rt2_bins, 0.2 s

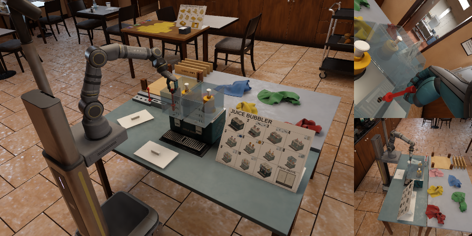R 424 -241 329, -11 -1 -99, 1 -100 1, 11, tips 13 26 104, 18 51 105, 4 50 105. Base. Camera -553 -1082 1005, 64 54 -55, 61 -79 -7

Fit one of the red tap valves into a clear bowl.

0 128 128 122 128 128 128 255 128 128 128 128 128 128 128 128 128 128 128 128
